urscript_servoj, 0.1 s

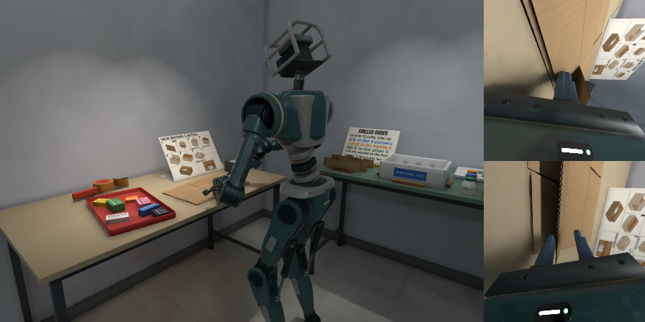R joints 29 47 -62 117 18 -53 -47, 459 -123 96, 62 32 -71, 63 33 70, 37. L joints -2 34 -40 107 -7 -29 -54, 434 116 25, 77 -38 -52, 46 -25 85, 0. Torso joints 460. Base. Camera -623 1104 552, 64 -73 -24, -75 -66 0
servoj([0.5094, 0.8160, -1.0741, 2.0457, 0.3219, -0.9305, -0.8220]) # right
rq_move(169) # right
servoj([-0.0417, 0.5894, -0.7017, 1.8720, -0.1269, -0.5043, -0.9511]) # left
rq_move(255) # left
set_torso([0.460])
set_base([0.000, 0.000, 0.0000])

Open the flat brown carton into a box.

servoj([0.5100, 0.8202, -1.0709, 2.0588, 0.3248, -0.9402, -0.8207]) # right
rq_move(171) # right
servoj([-0.0357, 0.5955, -0.7167, 1.8622, -0.1091, -0.5143, -0.9553]) # left
rq_move(254) # left
